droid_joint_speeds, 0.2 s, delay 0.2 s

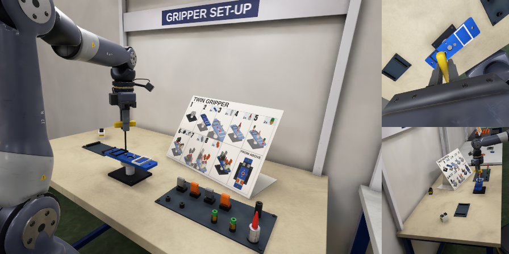R joints -20 13 82 0 85 45, 423 134 178, 0 0 -100, -42 -91 0, 15. Torso joints 406. Base. Camera -42 -423 373, 82 51 -26, 54 -84 5

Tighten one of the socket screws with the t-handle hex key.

[-0.01, -0.02, 0.03, 0.00, -0.03, -2.02, 1.00, 0.000, 0.000, 0.000, 0.00]
